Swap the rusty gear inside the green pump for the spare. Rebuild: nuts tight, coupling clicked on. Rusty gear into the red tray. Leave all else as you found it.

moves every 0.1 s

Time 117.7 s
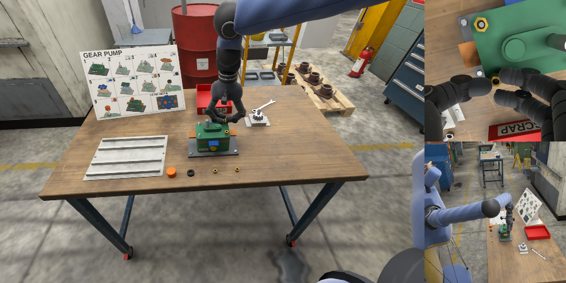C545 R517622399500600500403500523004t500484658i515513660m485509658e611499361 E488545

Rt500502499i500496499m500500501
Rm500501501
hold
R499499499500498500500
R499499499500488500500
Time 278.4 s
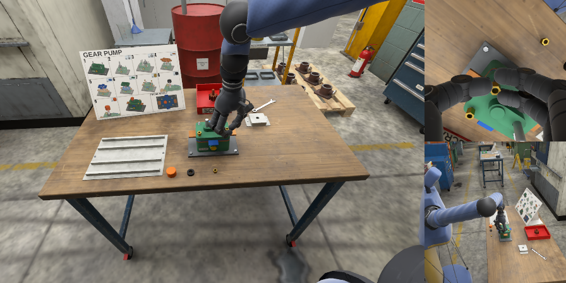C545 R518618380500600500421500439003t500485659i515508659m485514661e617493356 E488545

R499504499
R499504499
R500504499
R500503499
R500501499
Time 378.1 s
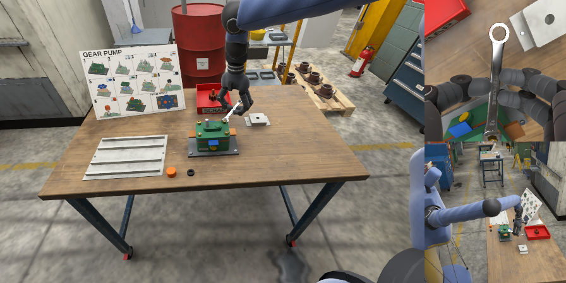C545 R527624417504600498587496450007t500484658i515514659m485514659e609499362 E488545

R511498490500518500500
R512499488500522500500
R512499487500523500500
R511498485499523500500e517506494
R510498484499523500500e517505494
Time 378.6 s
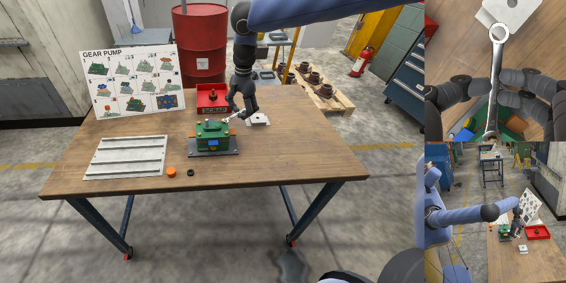C545 R533624412502600497563496422007t500484658i515514659m485514659e618502359 E488545

R508498484500522500500e516506494
R507498483500522500500e515508495
R506498482500522500500e514508495
R505498481500523500500e514507495
R503499481500523500500
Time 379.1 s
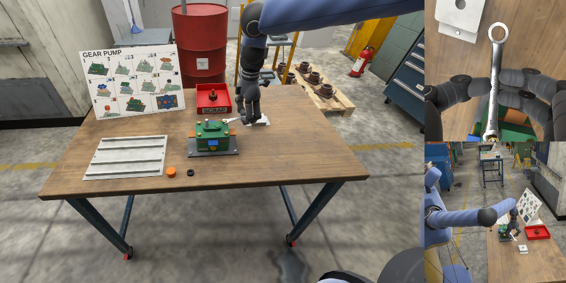C545 R537624404501600497527497404007t500484658i515513659m485514659e626504355 E488545

R502498482500521500500
R500498487499513500500
hold
R498499497
R498499497500500500500
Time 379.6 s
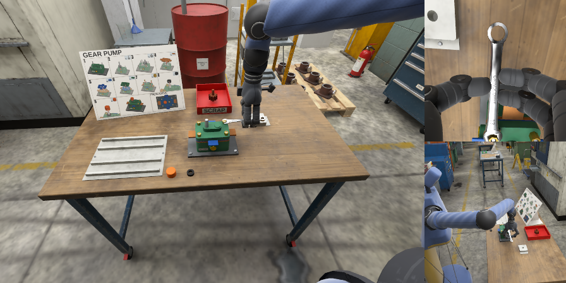C545 R538624399500600496507496400007t500484658i515513659m485514659e629506354 E488545

hold
hold
R498498492500508499500
R498498485500515499500
R498498482500519500500
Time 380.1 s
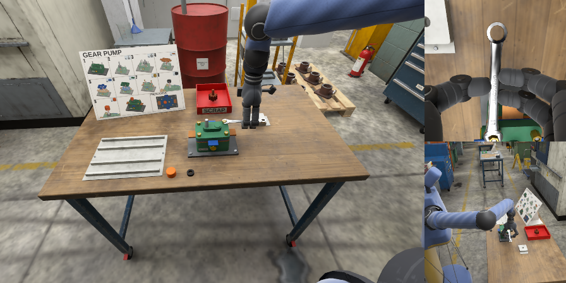C545 R538624397500600496496496400007t500484658i515513659m485514659e630507353 E488545

R497498483500518500500e507504497
R497498488500512500500e503501498
hold
hold
hold
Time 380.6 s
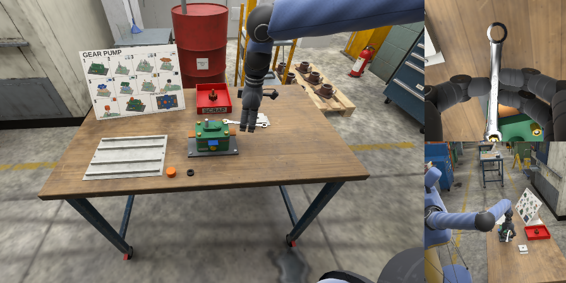C545 R538623393499600496479496402007t500484658i515513659m485514659e632507352 E488545

R498499501500494500500
R499498505501490500500
R499498504501492500500
R498498502
hold
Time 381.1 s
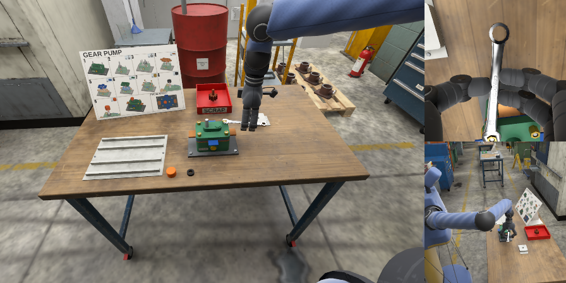C545 R538624395500600496488496401007t500484658i515514659m485514659e632507353 E488545

hold
Rt500516490m500488494
R500498499
R501498499
R503498499
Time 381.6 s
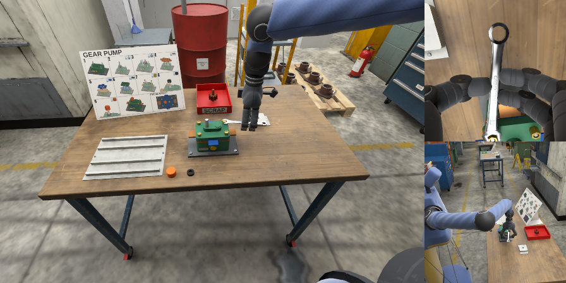C545 R538624395500600496488496401007t500484658i515514659m485514659e632507353 E488545

R505498500
R505498500
R505498500
R504499499
R504499499
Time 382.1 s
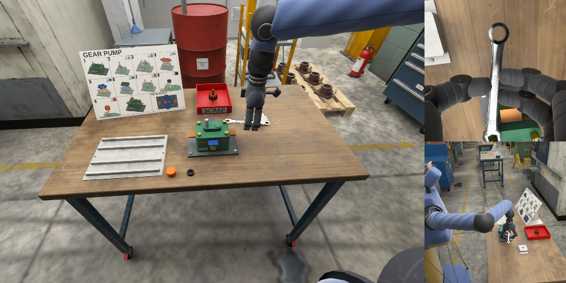C545 R541624395500600496488496401007t500484658i515514659m485514659e634508352 E488545

hold
hold
hold
R503498500
R507497500
R506490500
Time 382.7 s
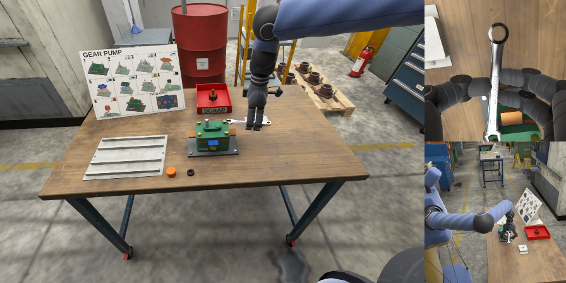C545 R543623396500600496488496401007t500484658i515514659m485514659e636508351 E488545

R502482498500499500500e501491495
R499479491500493499500e498480493
R499481484500487499500e498475490
R499490479500484500500e502484491
R500499479500485500500e505495494
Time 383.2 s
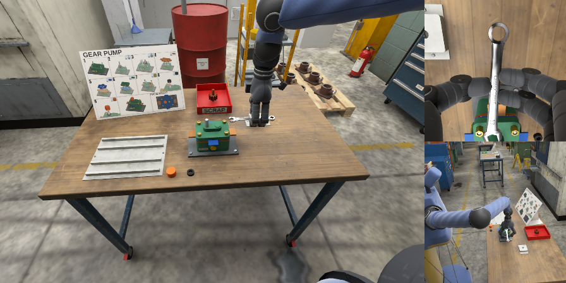C545 R544616391501600497503497400007t500484658i515514659m485514659e636499346 E488545

R500510484500488500500
R500515492499493500500
R499516497499497500500
R499512498
R499505498
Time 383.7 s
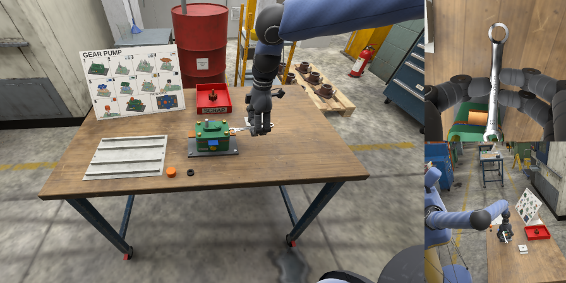C545 R544623387501600496515496401007t500484658i515514659m485514659e636502347 E488545

hold
hold
R497499499501500501500
R496499499502501502500
R495499498
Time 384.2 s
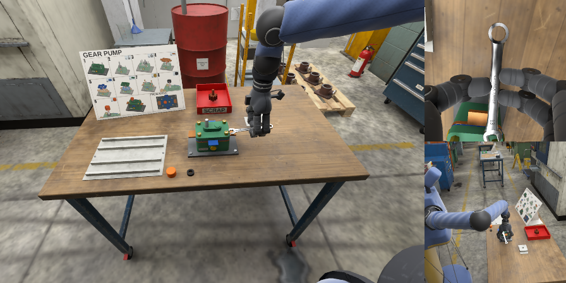C545 R543624387500600497515497401007t500484658i515514659m485514659e637503347 E488545

R496498496
R497498493500504500500
R499498490500508500500
R500499486500512500500e505500496
R499498483500516500500e505501496
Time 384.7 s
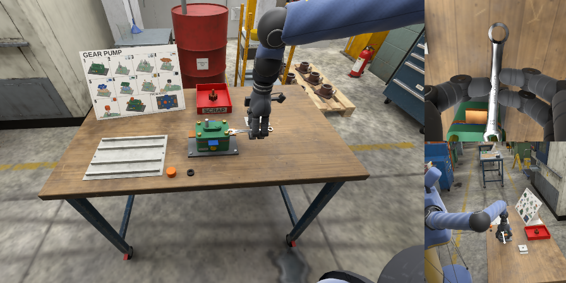C545 R543624383499600498504498400007t500484658i515514659m485514659e638503346 E488545

R498498480500518500500
R498498480500518500500
R498499486500512500500
hold
R499499498499500500500
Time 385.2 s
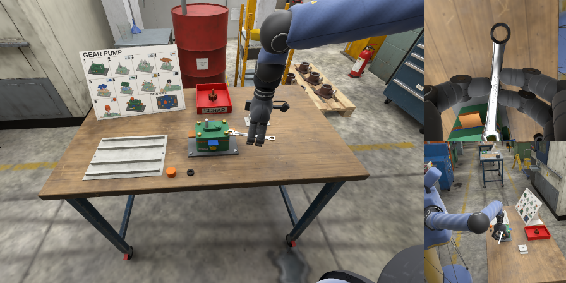C545 R542624376499600499480499402007t500484658i515514659m485513659e640504345 E488545

R499498499
hold
hold
hold
R498498498500501500500
R498499495500504500500
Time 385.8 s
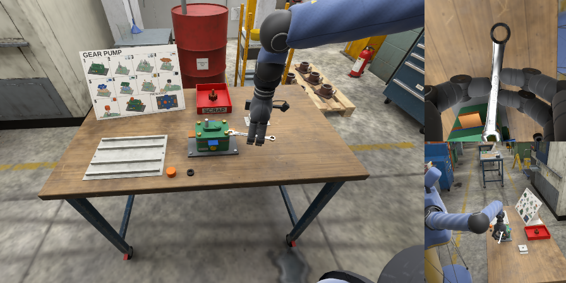C545 R542623376499600498480498402007t500484658i515514659m485513659e640504345 E488545

R497499493500506500500
R497499493500507500500
R497498496501505500500
R497498499
R496498501
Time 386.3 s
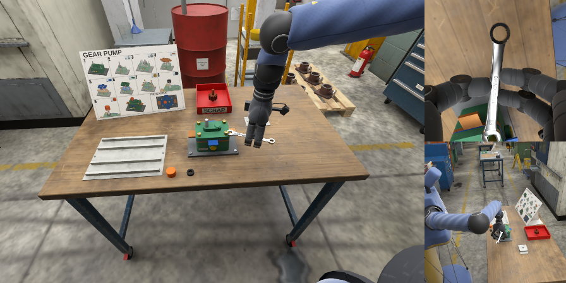C545 R541624374498600499471498404007t500484658i515514659m485514659e640504346 E488545

R495498501
R496498500
hold
hold
R497498498500501500500
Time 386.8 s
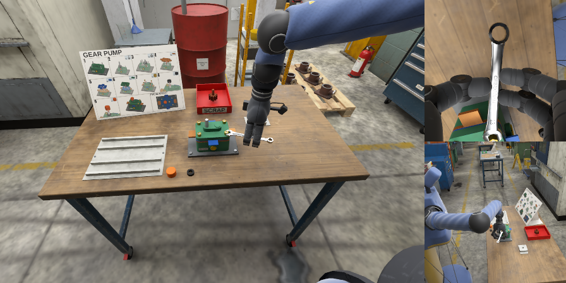C545 R540623375498600499471498404007t500484658i515514659m485514660e639504346 E488545

R494499496500504500500
R492499491500511500500e497499502
R492498486500519500500e498500501
R491497483500522500500e498501501
R490499483500522500500e498502502
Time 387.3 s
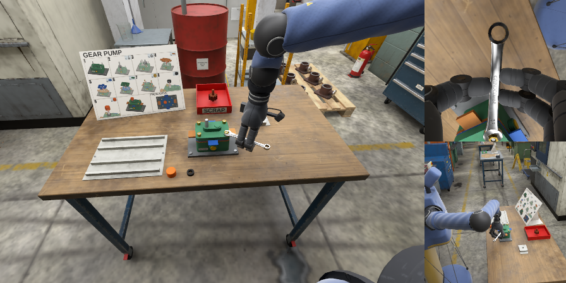C545 R536623370498600499447498415007t500484658i515514659m485514660e637503347 E488545

R489499484500522500500e497501503
R488499485500523500500e495501504
R487498486500523500500e494501505
R485498487500523500500e492501506
R484498488499522500500e491501507
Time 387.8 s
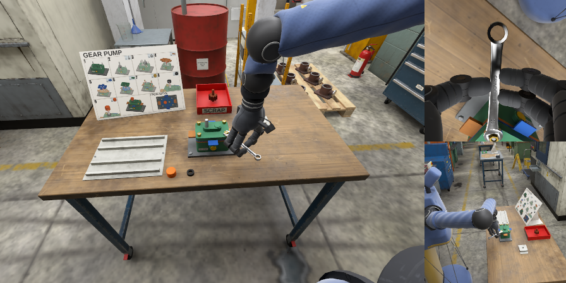C545 R530623363498600500417498444007t500484658i515513659m485514660e633502350 E488545

R483499489499522500500e489502508
R483499490500523500500e488500508
R483499492500521500500e488499507
R488499495500513500500
R494499497
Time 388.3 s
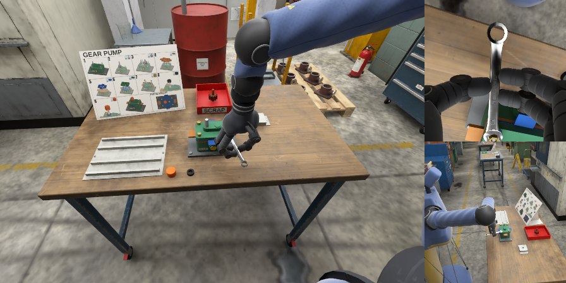C545 R524623360498600500404498472007t500484658i515513659m485514660e626501354 E488545

hold
R498498499500500500500
R497499499500502500500
R491499497500508500500
R485499496500515500500
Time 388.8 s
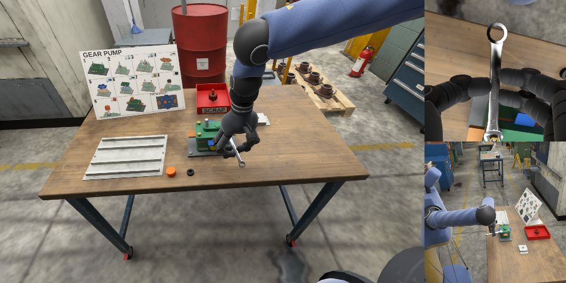C545 R522623359498600500402498480007t500484658i515513659m485514660e625501355 E488545

R482498496500520500500
R482498497500520500500e486500508
R487499498500513500500e490499505
hold
hold
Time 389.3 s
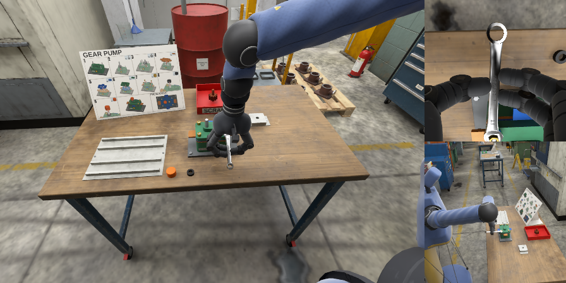C545 R517624358498600501400498502007t500484658i515513659m485514659e620501358 E488545

hold
R502498500500495500500
R505498500500491500500
R504499500500492499500
hold
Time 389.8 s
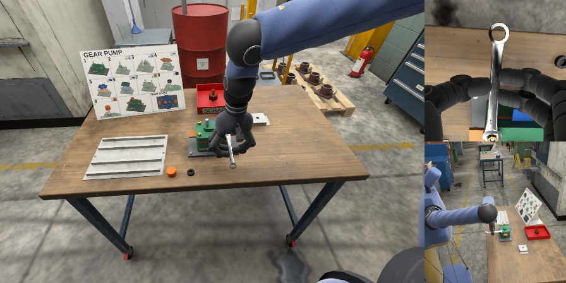C545 R519624359498600501400498493007t500484658i515514659m485514659e622501357 E488545

hold
hold
R500498498
R500498497
R500498497
R500499496
